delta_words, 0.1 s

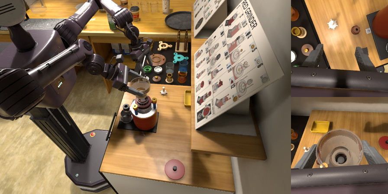R -65 564 552, 79 62 1, 2 -1 -100, 90. L -41 658 784, 31 93 -21, -56 0 -83, 67. Base. Camera 856, -6 76 65, 100 7 0

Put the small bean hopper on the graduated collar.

R down 3 near 1 tipaway 0 close 10 L right 0 B500500500
